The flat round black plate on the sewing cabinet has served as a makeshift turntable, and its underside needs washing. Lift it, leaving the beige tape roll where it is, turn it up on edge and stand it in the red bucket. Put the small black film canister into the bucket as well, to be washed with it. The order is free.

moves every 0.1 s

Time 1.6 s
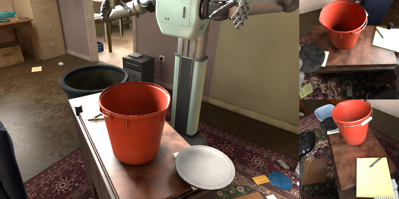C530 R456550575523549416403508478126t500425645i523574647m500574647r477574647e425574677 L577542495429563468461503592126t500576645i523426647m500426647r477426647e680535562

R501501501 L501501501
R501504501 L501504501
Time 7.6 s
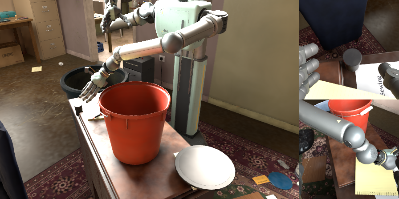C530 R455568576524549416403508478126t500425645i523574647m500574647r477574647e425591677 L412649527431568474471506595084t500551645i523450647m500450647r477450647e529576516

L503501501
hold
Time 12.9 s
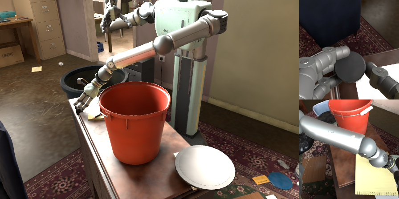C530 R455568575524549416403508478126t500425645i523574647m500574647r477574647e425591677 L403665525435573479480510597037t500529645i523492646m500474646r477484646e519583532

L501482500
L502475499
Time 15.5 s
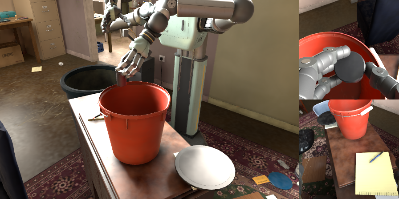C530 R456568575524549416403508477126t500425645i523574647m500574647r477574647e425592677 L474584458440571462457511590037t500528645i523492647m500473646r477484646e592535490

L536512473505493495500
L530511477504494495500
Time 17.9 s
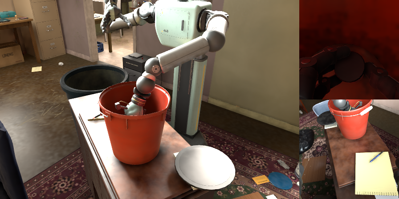C530 R455568575523549416403508478126t500425645i523574647m500574647r477574647e425592677 L472651442459586471452507588037t500528645i523492647m500473647r477484646e569565489

L500506500500500500500t500493499m500503499r500506498
L501502500
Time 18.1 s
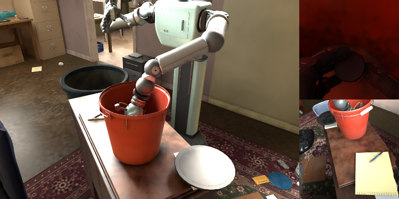C530 R456568575523549416403508478126t500425645i523574647m500574647r477574647e425592677 L472652442459586471452507588037t500529645i523492647m500473646r477485646e568566489

Lt500493498
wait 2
L502503500
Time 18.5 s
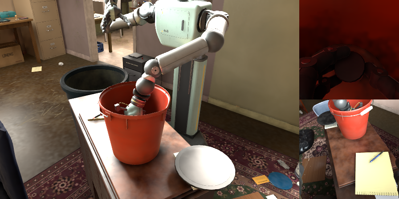C530 R455568575524549416403508478126t500425645i523574647m500574647r477574647e425592677 L472652442459586471452507588037t500528645i523492647m500473646r477484646e568566489

L502505500
L501506501
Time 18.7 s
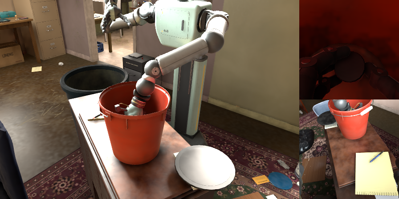C530 R456568575524549416403508478126t500425645i523574647m500574647r477574647e425592677 L472654442459586471452507588037t500528645i523492647m500473646r477484646e568566489

L501506501
L501506500
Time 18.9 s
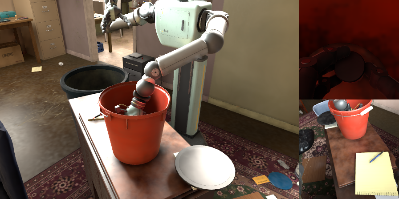C530 R456568575524549416403508478126t500425645i523574647m500574647r477574647e425592677 L472655442459586471452507588037t500528645i523492647m500473646r477485646e567567490

L501500500
Lt500492498m500504499
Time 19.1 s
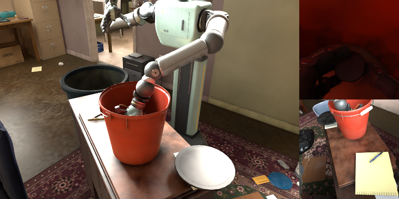C530 R456567576523549416403508478126t500425645i523574647m500574647r477574647e425592677 L472655443459586471452507588037t500529645i523492647m500473646r477485646e567567490

hold
hold
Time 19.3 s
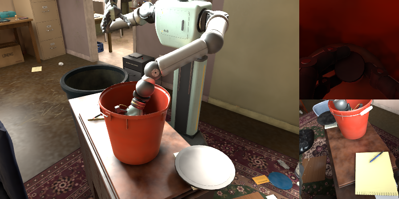C530 R455568575524549416403508478126t500425645i523574647m500574647r477574647e425592677 L472655442459586471452507588037t500528645i523492647m500473646r477485646e567567490

hold
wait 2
Lt500496499i500501499m500502500r500503499
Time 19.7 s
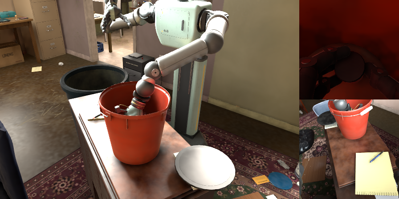C530 R456568575524549416403508478126t500425645i523574647m500574647r477574647e425592677 L472655442459586471452507588037t500529645i523492647m500473646r477485646e567567490

Lt500501500i500499500m500499500r500499500
hold
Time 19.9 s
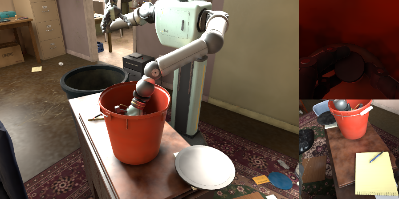C530 R456568575524549416403508478126t500425645i523574647m500574647r477574647e425592677 L472655442459586471452507588040t500530645i523492647m500472646r477483647e567567490

Lt500501500i500499500m500499500r500499500
Lt500501500i500498500m500499500r500499500
Lt500502500i500497500m500498500r500498500
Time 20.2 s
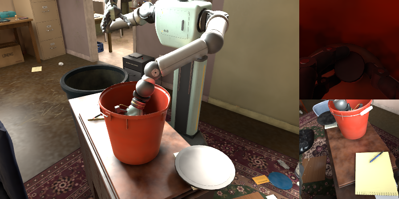C530 R456568575524549416403508478126t500425645i523574647m500574647r477574647e425592677 L472655442459586471452507588040t500530645i523491647m500472646r477483647e567567490

Lt500506500i500493500m500495500r500494500
Lt500509500i500487500m500491500r500487500
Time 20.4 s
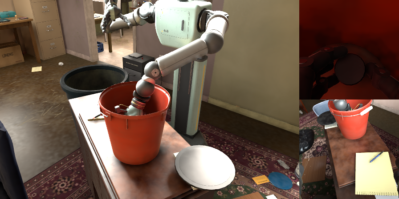C530 R455568575524549416403508478126t500425645i523574647m500574647r477574647e425592677 L472655442459586471452507588046t500533645i523487647m500469646r477480647e567567490

Lt500511500i500483500m500489500r500483500
Li500483500
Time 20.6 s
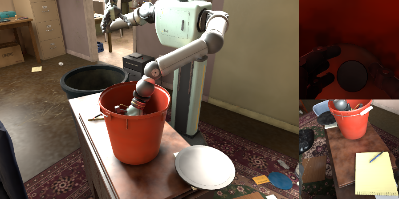C530 R455568575524549416403508478126t500425645i523574647m500574647r477574647e425592677 L472655442459586471452507588058t500539645i523477647m500463646r477469647e567567490

Lt500504500i500485500m500496500
Lt500501500i500489500m500499500
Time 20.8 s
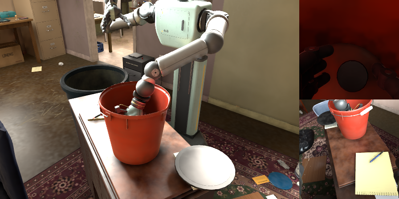C530 R456568575524549416403508478126t500425645i523574647m500574647r477574647e425592677 L472655442459586471452507588063t500541645i523468647m500460646r477465647e567567490

Lt500499500m500502500
Lt500498500
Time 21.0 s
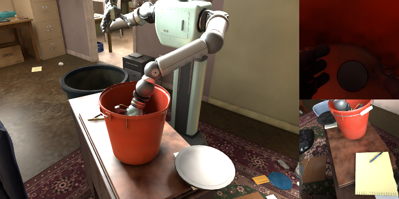C530 R456568575524549416403508478126t500425645i523574647m500574647r477574647e425592677 L472655442459586471452507588061t500541645i523464647m500461646r477464647e567567490

Lt500497500m500503500
hold
Lm500502500
L501498500
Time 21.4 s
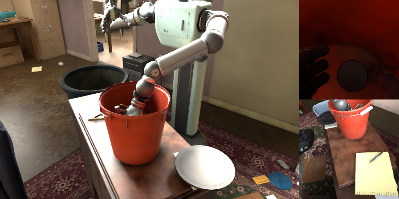C530 R456568575524549416403508478126t500425645i523574647m500574647r477574647e425592677 L472655442459586471452507588058t500539645i523464647m500463646r477464647e567567490

L501494500
L502486501
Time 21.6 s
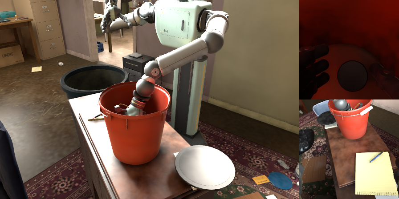C530 R455568575524549416403508478126t500425645i523574647m500574647r477574647e425592677 L472653442459586471452507588057t500538645i523464647m500464646r477464647e567566490

L502477501
L504467501500498502500
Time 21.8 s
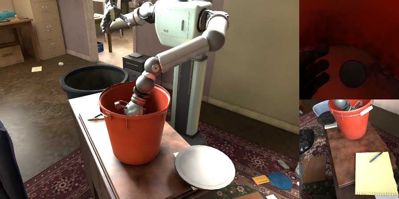C530 R455568575524549416403508478126t500425645i523574647m500574647r477574647e425592677 L472649442459586471452507588057t500538645i523464647m500464646r477464647e569563489

L506458500501497503500
L509453500501495505500
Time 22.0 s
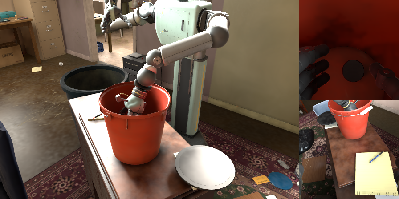C530 R455568575524549416403508477126t500425645i523574647m500574647r477574647e425592677 L473639442458585470450506587057t500538645i523464647m500464646r477464647e572559488

L510451501501494506500
L512450501501493507500
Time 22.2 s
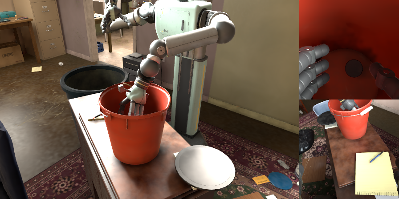C530 R456568575524549416403508477126t500425645i523574647m500574647r477574647e425592677 L475628442455584468446503584057t500538645i523464647m500464646r477464647e578554487

L512449501501493507500
L512449500501493507500
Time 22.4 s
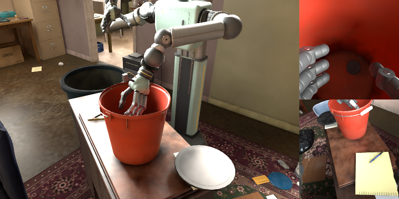C530 R456568575524549416403508477126t500425645i523574647m500574647r477574647e425592677 L478616442453581466441499581057t500538645i523464647m500464646r477464647e584550487

L512450500501493507500
L516455495502493507500
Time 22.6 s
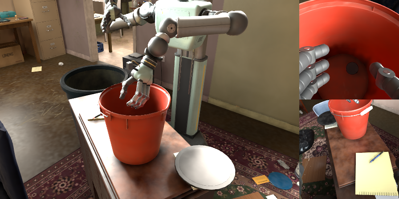C530 R456568575524549416403508477126t500425645i523574647m500574647r477574647e425592677 L480605442450579464437496578057t500538645i523464647m500464646r477464647e588546487

L521460488504492508500
L527469479506491509500
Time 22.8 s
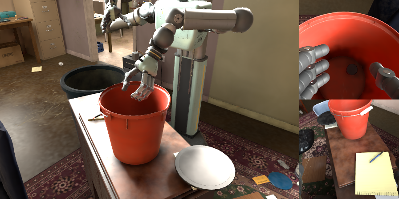C530 R455568575524549416403508477126t500425645i523574647m500574647r477574647e425592677 L485596440448577463433490573057t500538645i523464647m500464646r477464647e594544488

L532478471508492511500
L536488466509493512500
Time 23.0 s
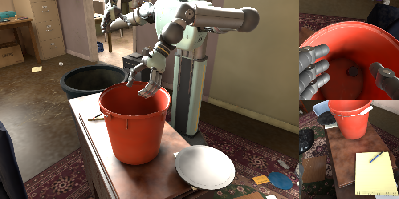C530 R455568575524549416403508477126t500425645i523574647m500574647r477574647e425592677 L491590433444575464430480568057t500538645i523464647m500464646r477464647e600544488

L539496466509493514500
L542504468509494515500
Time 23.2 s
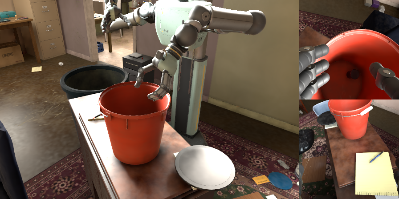C530 R456568575524549416403508477126t500425645i523574647m500574647r477574647e425592677 L499589425439571466429468562057t500538645i523464647m500464646r477464647e607548488

L542510472508495516500
L541516478508496516500
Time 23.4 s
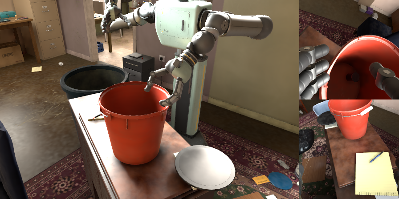C530 R456568575524549416403508477126t500425645i523574647m500574647r477574647e425592677 L508591419432566468431456557057t500538645i523464647m500464646r477464647e616552489

L541523484508496516500
L543528490508495516500
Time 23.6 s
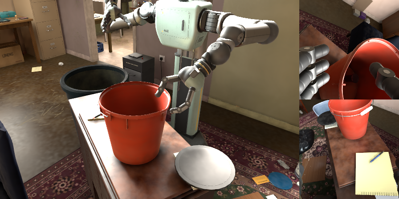C530 R456568575524549416403508477126t500425645i523574647m500574647r477574647e425592677 L517595415425559470435444552057t500538645i523464647m500464646r477464647e624558491

L543532496508495516500
L542533501508494515500
